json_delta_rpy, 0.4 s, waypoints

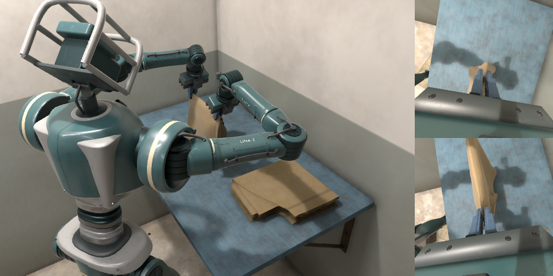R 487 -122 262, 27 41 -87, 84 -54 1, 6. L 604 55 260, 19 28 -94, 84 -54 0, 7. Base. Camera -509 -642 917, 72 41 -56, 46 -88 -5

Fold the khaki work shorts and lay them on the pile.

{"right": {"position": {"x": 0.0, "y": 0.0, "z": 8.0}, "rotation": {"roll": -0.1, "pitch": -0.1, "yaw": 0.2}, "grip": 0.00}, "left": {"position": {"x": 0.0, "y": 0.0, "z": 10.0}, "rotation": {"roll": 0.1, "pitch": 0.2, "yaw": 0.2}, "grip": 0.00}}
